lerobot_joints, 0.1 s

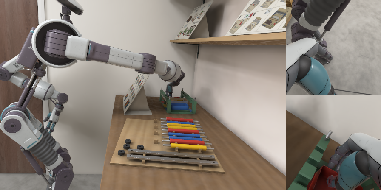R joints 106 5 -97 38 123 -47 -52, 944 126 864, 2 8 -100, 35 93 8, 15, tips 21 40 153, 34 75 154, 9 76 154. L joints -34 35 8 128 49 -87 -62, -4 355 619, -53 33 -78, -1 92 40, 119, tips 21 14 152, 30 -130 154, 6 -130 154. Torso joints 456. Base. Camera -14 -1360 1280, 42 88 -23, 91 -42 6
{"right_j1.pos": 105.7, "right_j2.pos": 4.7, "right_j3.pos": -97.1, "right_j4.pos": 37.6, "right_j5.pos": 123.0, "right_j6.pos": -46.7, "right_j7.pos": -52.2, "right_grip.pos": 13, "right_thumb_x.pos": 20.9, "right_thumb_y.pos": 40.1, "right_thumb_z.pos": 152.8, "right_index_x.pos": 33.8, "right_index_y.pos": 75.4, "right_index_z.pos": 154.5, "right_middle_x.pos": 8.9, "right_middle_y.pos": 75.5, "right_middle_z.pos": 154.4, "left_j1.pos": -34.4, "left_j2.pos": 35.2, "left_j3.pos": 7.8, "left_j4.pos": 127.8, "left_j5.pos": 49.5, "left_j6.pos": -86.9, "left_j7.pos": -61.7, "left_grip.pos": 100, "left_thumb_x.pos": 21.4, "left_thumb_y.pos": 13.5, "left_thumb_z.pos": 151.9, "left_index_x.pos": 29.9, "left_index_y.pos": -129.6, "left_index_z.pos": 153.6, "left_middle_x.pos": 5.8, "left_middle_y.pos": -130.1, "left_middle_z.pos": 154.5, "t1.pos": 455.7, "forward.pos": 0.0, "left.pos": 0.0, "turn_left.pos": 0.0}

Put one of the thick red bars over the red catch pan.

{"right_j1.pos": 107.1, "right_j2.pos": 5.9, "right_j3.pos": -97.0, "right_j4.pos": 40.0, "right_j5.pos": 122.2, "right_j6.pos": -47.1, "right_j7.pos": -50.2, "right_grip.pos": 12, "right_thumb_x.pos": 20.9, "right_thumb_y.pos": 40.6, "right_thumb_z.pos": 152.7, "right_index_x.pos": 33.8, "right_index_y.pos": 75.5, "right_index_z.pos": 154.4, "right_middle_x.pos": 8.9, "right_middle_y.pos": 75.4, "right_middle_z.pos": 154.4, "left_j1.pos": -34.4, "left_j2.pos": 35.1, "left_j3.pos": 7.8, "left_j4.pos": 127.8, "left_j5.pos": 49.4, "left_j6.pos": -86.8, "left_j7.pos": -61.7, "left_grip.pos": 100, "left_thumb_x.pos": 21.3, "left_thumb_y.pos": 13.5, "left_thumb_z.pos": 151.9, "left_index_x.pos": 29.9, "left_index_y.pos": -129.6, "left_index_z.pos": 153.6, "left_middle_x.pos": 5.8, "left_middle_y.pos": -130.1, "left_middle_z.pos": 154.5, "t1.pos": 455.8, "forward.pos": 0.0, "left.pos": -0.1, "turn_left.pos": 0.0}
